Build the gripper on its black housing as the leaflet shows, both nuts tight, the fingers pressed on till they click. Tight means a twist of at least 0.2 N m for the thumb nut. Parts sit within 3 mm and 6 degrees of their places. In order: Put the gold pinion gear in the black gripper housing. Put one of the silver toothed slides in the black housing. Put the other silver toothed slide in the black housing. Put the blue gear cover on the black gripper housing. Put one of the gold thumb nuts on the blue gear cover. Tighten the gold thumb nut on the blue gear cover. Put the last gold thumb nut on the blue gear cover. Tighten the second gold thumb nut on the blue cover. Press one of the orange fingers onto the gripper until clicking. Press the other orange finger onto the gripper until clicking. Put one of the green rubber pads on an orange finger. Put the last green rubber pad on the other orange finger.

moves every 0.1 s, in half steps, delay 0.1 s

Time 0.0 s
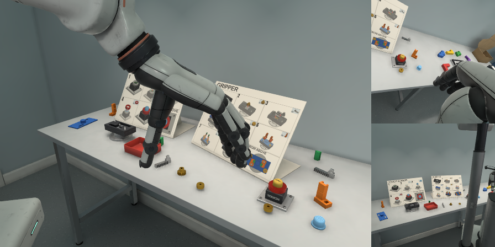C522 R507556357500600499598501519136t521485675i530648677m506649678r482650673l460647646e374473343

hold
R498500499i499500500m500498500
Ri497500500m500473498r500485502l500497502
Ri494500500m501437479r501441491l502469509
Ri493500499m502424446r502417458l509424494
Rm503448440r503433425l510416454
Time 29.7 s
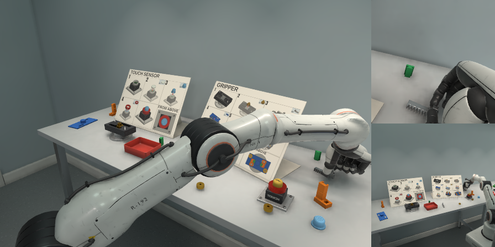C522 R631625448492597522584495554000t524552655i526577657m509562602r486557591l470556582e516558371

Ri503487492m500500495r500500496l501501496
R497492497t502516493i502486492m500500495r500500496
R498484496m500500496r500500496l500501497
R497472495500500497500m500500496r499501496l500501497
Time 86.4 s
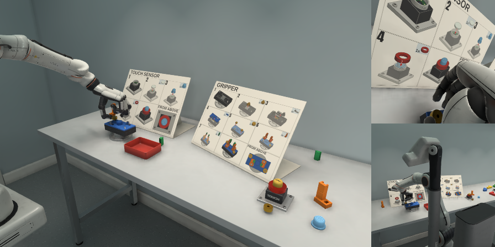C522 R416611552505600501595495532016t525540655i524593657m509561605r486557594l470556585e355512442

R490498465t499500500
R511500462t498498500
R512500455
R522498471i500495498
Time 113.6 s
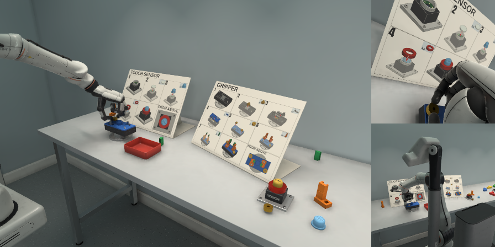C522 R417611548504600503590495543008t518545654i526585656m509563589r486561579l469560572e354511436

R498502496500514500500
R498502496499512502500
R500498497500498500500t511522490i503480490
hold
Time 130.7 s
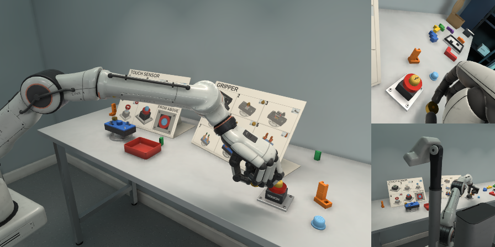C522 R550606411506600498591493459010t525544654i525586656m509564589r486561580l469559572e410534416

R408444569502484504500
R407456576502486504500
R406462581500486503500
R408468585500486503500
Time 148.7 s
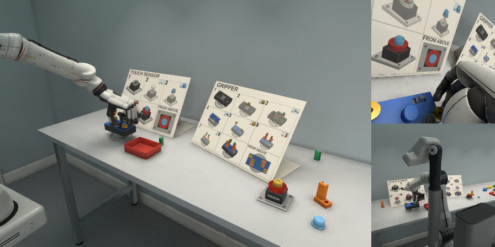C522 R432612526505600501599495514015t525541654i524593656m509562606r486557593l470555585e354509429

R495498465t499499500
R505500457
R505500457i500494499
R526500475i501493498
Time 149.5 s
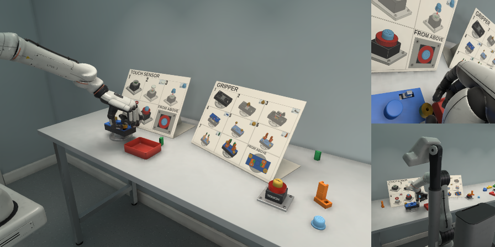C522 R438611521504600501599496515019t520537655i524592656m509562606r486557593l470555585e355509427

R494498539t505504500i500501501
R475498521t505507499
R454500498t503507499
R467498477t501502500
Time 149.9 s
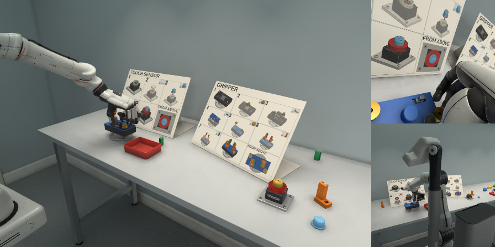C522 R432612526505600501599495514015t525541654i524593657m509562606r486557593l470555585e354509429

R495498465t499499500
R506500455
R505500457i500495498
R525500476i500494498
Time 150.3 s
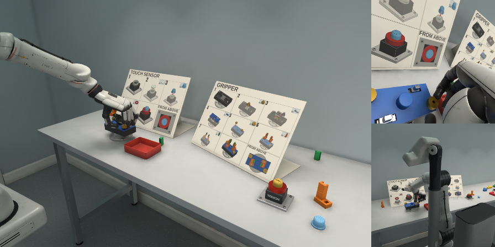C522 R432612518505600501599495515017t525541654i524595657m509562606r486557593l470555585e352508423

R547498500i500495498
R533500520i500499500
R506498531i500501500
R494496539
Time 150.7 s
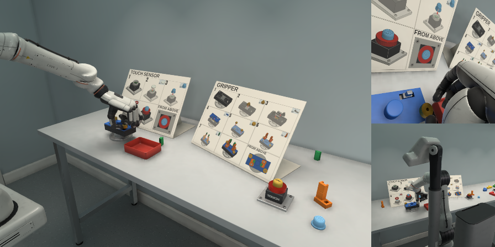C522 R438611521504600501599496515019t520537655i524592656m509562606r486557593l470555585e355509427

R496498539
R492498509t505507499
R484500476t504507498
R485498474t502506499
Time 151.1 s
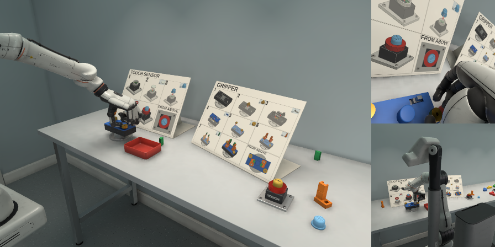C522 R435612523505600501599495515016t526540655i524593656m509562606r486557593l470555585e354509428

R493498489t500503499
Rt499499500
Rt498497500
R497498500
R484498513
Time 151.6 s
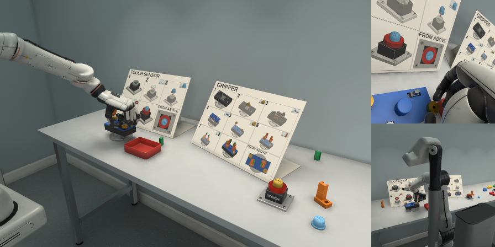C522 R434612522505600501599495515015t525541654i524593656m509562606r486557593l470555585e354509427

R472498521
R482498503
R501500474i500498500
R505500457i500496499
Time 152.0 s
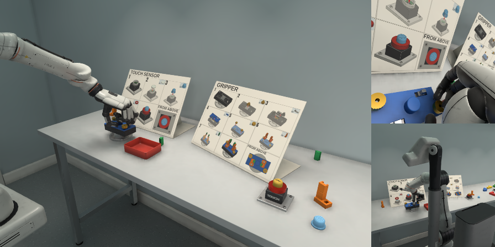C522 R431611524505600501599494515018t525540654i524596657m509562606r486557593l470555585e353509427

R505500457i500495499
R526500475i501494498
R548498499i501495499
R533500517i500499500
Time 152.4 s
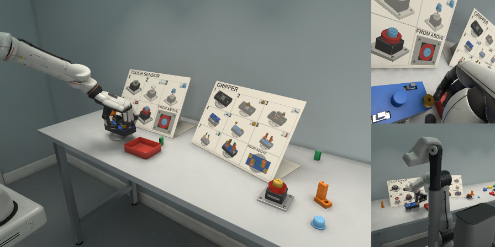C522 R436611518505600501599495515016t524540654i525592656m509562606r486557593l470555585e353508425

R504500532i500501500
R495498540t502503500
R494498539t505505500
R474498522t505508499
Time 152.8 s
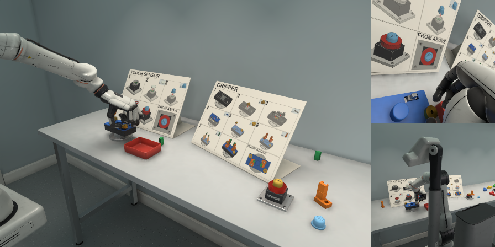C522 R437611524505600501599495515022t522534656i525592656m509562606r486557593l470555585e356509430

R454500498t503508498
R467498477t500502499
R494498464t499499500
R505500457
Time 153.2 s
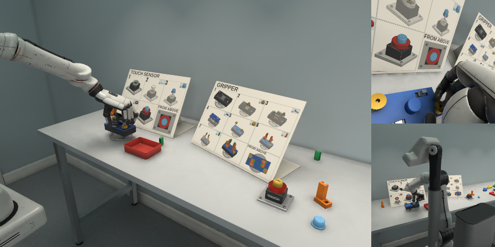C522 R431611524506600501599494515015t525542654i525596657m509562606r486557593l470555585e353509426

R505500457t499498501i499495499
R526500475
R547498500i500495499
R533500520i500499500
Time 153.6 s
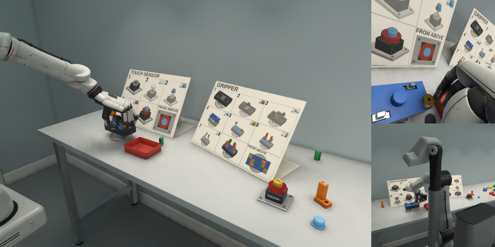C522 R436611518505600501599495515016t524540655i524593657m509562606r486557593l470555585e353508425

R506498531i500501500
R494496539t502502499
R494498542t505505499
R475498524t505507498
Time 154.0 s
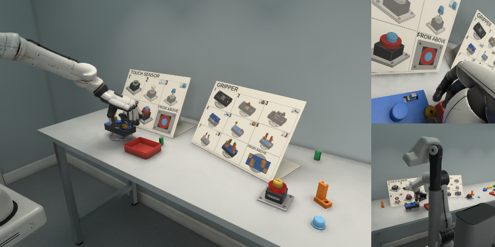C522 R437611524505600501599495515022t522535656i524593657m509562606r486557593l470555585e356510430

R454500496t503507498
R467498477t500502500
R495498465t499499501
R505502457i500497499
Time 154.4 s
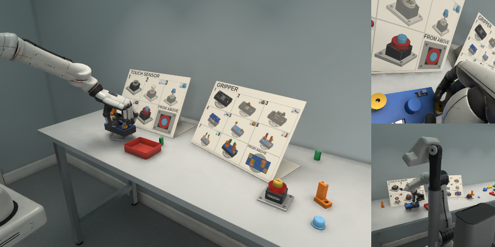C522 R431611524506600501599494515016t525542654i524597658m509562606r486557593l470555585e353509426

R505500457i500495498
R526500475i500494498
R547498500i501495498
R533500520i500499500
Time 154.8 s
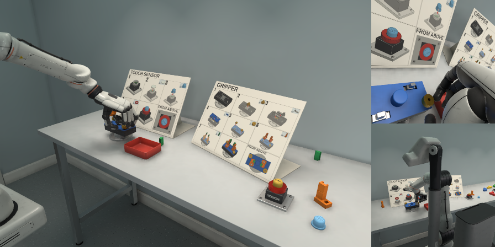C522 R436611518505600501599495515016t524540655i524592656m509562606r486557593l470555585e353508425

R506498531i500501501
R494496539t502502499
R496498539t506504499i500501500
R491498511t507507498
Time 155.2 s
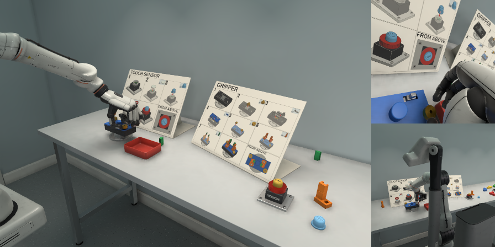C522 R437612524505600501599495515022t520534656i525593657m509562606r486557593l470555585e356509430

R482500477500498500500t505508498
R486496476500488500500t502506498
R496496489500476500500
R501498498500468500500t498499500
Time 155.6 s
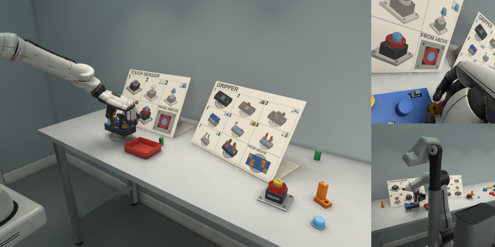C522 R435611522505600501598495521013t527543654i525593656m509562606r486557593l470555585e353508425

R501498498502468501500t498498501
R500498497502468501500t498497501
R498498499503468500500
R500498500501468498500
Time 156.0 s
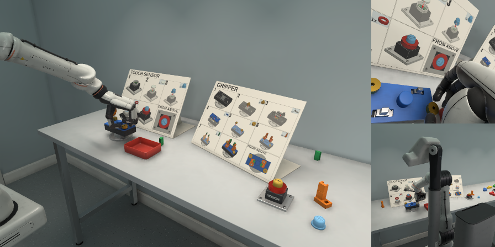C522 R435612522504600502589495544016t525540654i525593656m509562606r486557593l470555585e352508421

R503496500500468500500
R501496498502468501500
R501496498503470500500
R501498498503482500500
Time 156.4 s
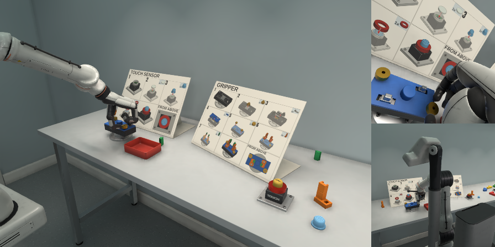C522 R435611522504600503576495565016t525540655i525593656m509562606r486557593l470555585e352508420

hold
hold
hold
Rt500504500i500497500
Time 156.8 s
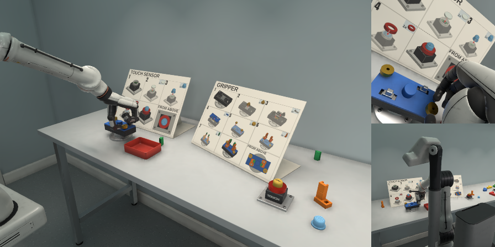C522 R435611522504600504573495569016t525540655i525593656m509562606r486557593l470555585e352508420

Rt500506500i500495500
hold
Rt500498500i501495500
Ri501495500
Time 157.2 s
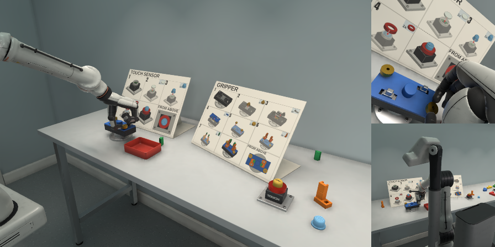C522 R435611522504600504573495568011t524543655i525588657m509562605r486557593l470555585e352508420

Ri501495500
Rt500504498i500497498m500500499
Rt501513495i502490494m500500496r500500497l501501497
Rt502521492i503483490m500499495r500500496l501501496
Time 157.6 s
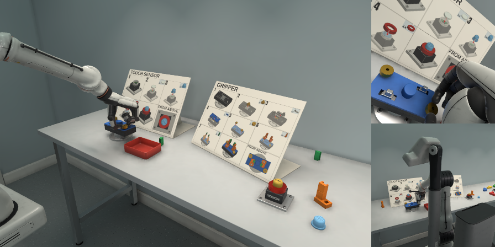C522 R435611522503600504573495568009t524544654i526585656m509562604r486557593l470556584e352508420

Rt502520492i503481490m500500495r500500496
Rm500500495r500500496l501501496
Rt502515494i503485493m500500496r500500496
Rt502510496i502489495m500500496r500501496l501501497
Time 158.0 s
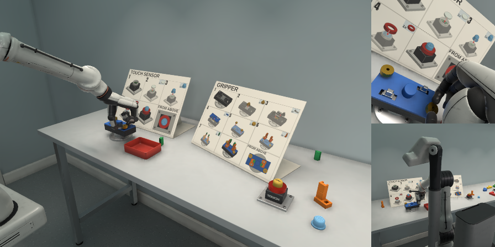C522 R435611522503600504573495569007t524545654i525585656m509561597r486557587l470557578e352508420

Rt502509497i502491496m500500496r499501496l500501497
Rm500500496r499501496l500501497
R498500499500502500500t501509497m500500496r499501496l500501497
R498500499500514500500m500501497r500501497l500501497
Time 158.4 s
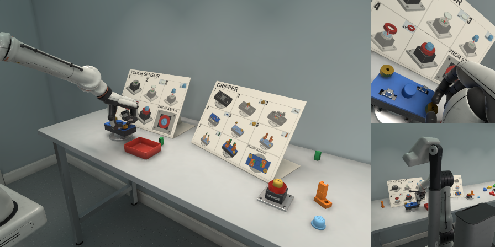C522 R435611522503600504573495568007t524545654i526585656m509561592r486558582l470558575e352508420

R498500499500526500500t501510496i501490495m500502498r500502497l500501498
R498500499500530500500t502513495i502488494m500502498
R500500497497530500500t503515494i502486493r499502499
R500500497497532500500t504517493i503484492
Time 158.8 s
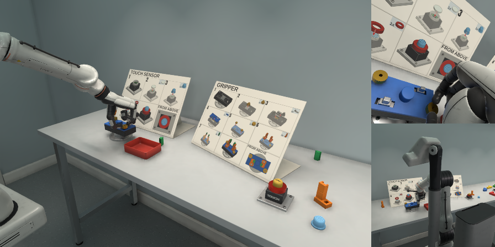C522 R435611522504600503585495552008t523545654i525585656m509564589r486560580l469559573e352508421

R500500497498532499500t504519492i503482491
R500500497500532500500t505521490i504480489
R500500497500532500500
R500500497498532499500
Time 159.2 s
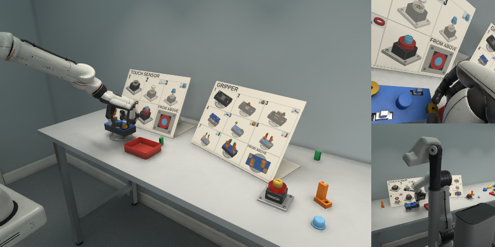C522 R435611522504600502595495530008t522545654i525584656m509564589r485561580l469560573e353508424

R498502499498532499500
R498502499499532502500
R498502499499532502500
R498502499499532502500
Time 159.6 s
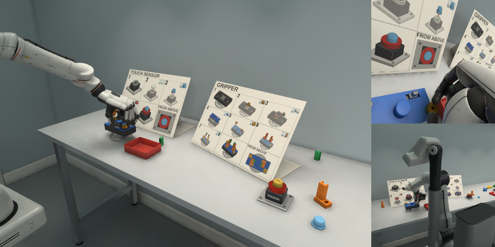C522 R435611522505600501600495506008t521545654i525584655m509564589r485561580l469560573e354509429

R497502500499530502500
R496502499499532502500
R496502499499532502500
R497502500499522502500
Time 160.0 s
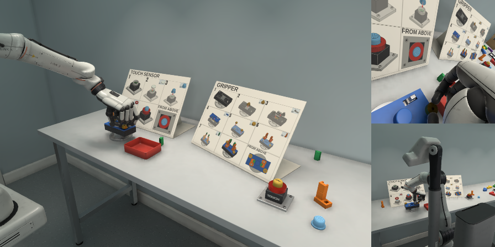C522 R435611522506600500598495483008t520545654i526584656m509564589r485561580l469560573e356511434

R498502499499516502500t509522489i503481490
R497502497499512502500
R497502500499510502500
R497502500499512502500
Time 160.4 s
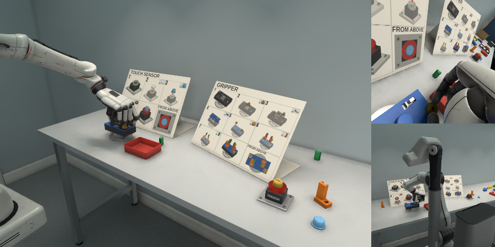C522 R435611522505600499596495474008t519545654i525584656m509564589r485561580l469560573e358511437

R497502500499512502500
R497504500499510502500
R497504500499512502500t511522489i504482491
R497504500500512500500
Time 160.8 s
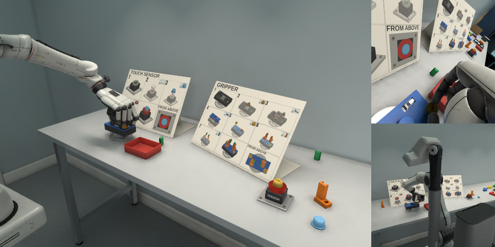C522 R435611521505600498594495466008t519545654i526584656m509564589r485561580l469560573e359512440

R497504500502512501500
R497504503500510503500
R499504504499510502500
hold
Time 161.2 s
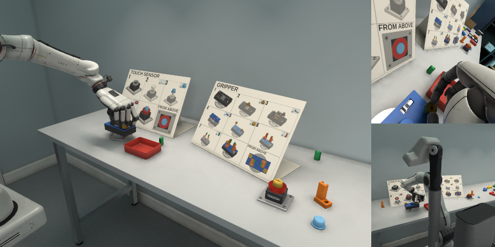C522 R434611521505600498591494459008t520545654i529584656m509564589r485561580l469560573e359513442

hold
R500500500500500500500
Rt512522489
R500500500
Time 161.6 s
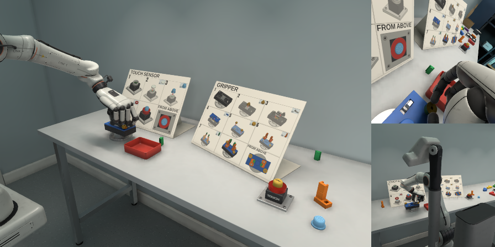C522 R434611521506600498591494459008t520545654i529584656m509564589r485561580l469560573e359513442

hold
R500498500500500500500
hold
Rt512523488
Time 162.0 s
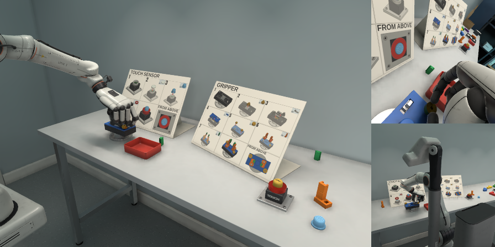C522 R434611521506600498591494460008t521545654i529584656m509564589r485561580l469560573e359513442

hold
Rt511522489
Rt506511495i500491496
Rt499500500i500499500r501500500l499500500
Rt500499500i500501500
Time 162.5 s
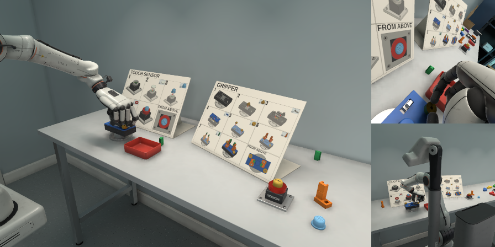C522 R434611521506600498591493460008t521545654i529584656m509564589r485561580l469560573e359513442

Rt500498500i500502500
R500500497t501498500i500503500
R500500497t501496500i500504500r499500500l501500500
Rt502493501i498508500m500498507r499498505l502498505
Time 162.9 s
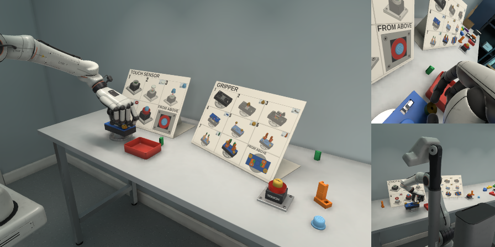C522 R434611521506600498591494459012t521543655i529587656m509564589r486561580l468559572e359513442

Rt502496500i497507500m500497510l501499505
Rt502499500i497504500m500498510r500496506l501499504
Ri498501500m500500508r500498508l502497505
R500496500t501501500m499501506l501497505
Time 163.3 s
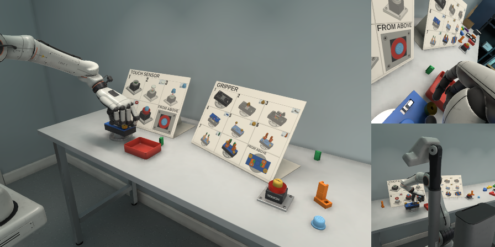C522 R434611521506600498591494459018t523538655i525594656m509561600r486557586l469558578e359513442

R499490502500502503500i499500500r500501505l501499505
R499478502l500500503
R500466500m500500501r500500502
R489460509500494500500
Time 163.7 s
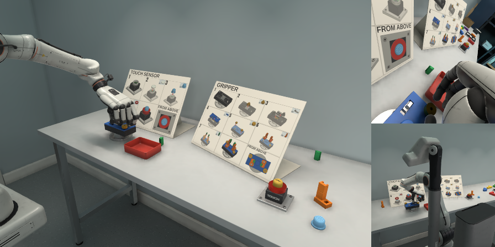C522 R434608522505600498591495459018t524539655i524594656m508562604r486557593l470555584e359513441

R477458528499482502500
R460458550496468502500
R444456573493456502500
R433458587489450501500
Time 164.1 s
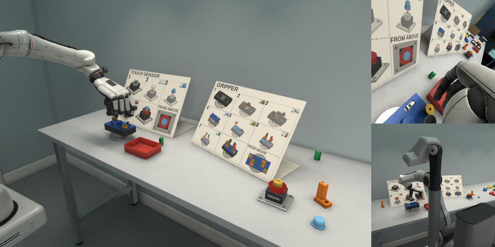C522 R428599530504600496597495475018t524539655i524594656m509561605r486557594l469555584e356513441

R427466593489450501500
R429478594489452501500
R431484598489452501500
R432490600488454498500
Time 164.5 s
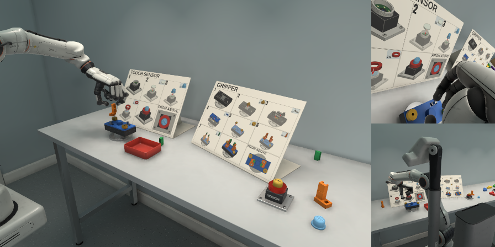C522 R413592551507599487599495513018t524539655i524594656m509561605r486557594l469555584e354516450

R432492603490454497500
R434496604491456495500
R439500608491456495500
R447506607492454494500
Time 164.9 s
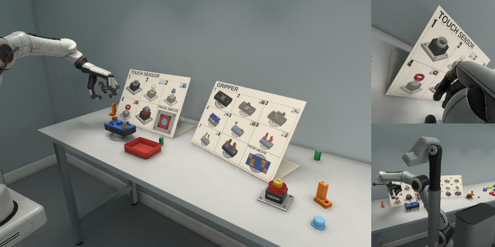C522 R399591573516597480589495545018t524539655i524594656m509561605r486557594l469555584e351525465

R456510609492454494500
R467518611494454492500
R483532614496452492500
R503540599498454493500
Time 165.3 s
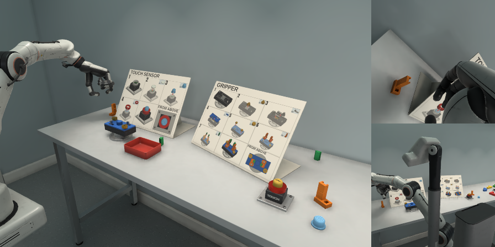C522 R391594598528594479568496573018t524539655i524594656m509561605r486557594l469555584e349540482

R521542578501460496500
R529536556505470497500
R527526533507482498500
R520514517506490499500
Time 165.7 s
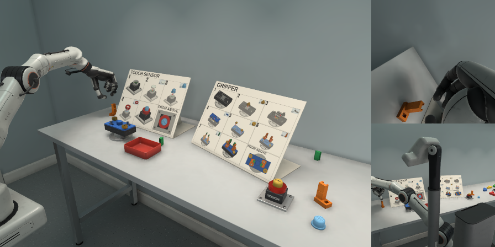C522 R395603613537592485546496589018t524539655i524594656m509561605r486557594l469555584e353549488

hold
hold
hold
hold
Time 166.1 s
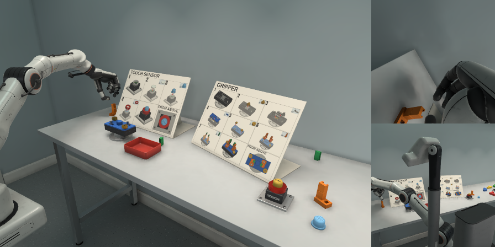C522 R396604615537592487544495590018t524539655i524594656m509561605r486557594l469555584e353548488

R501500498500500500500
R503502497
R508516496500502500500
R512528495500506500500
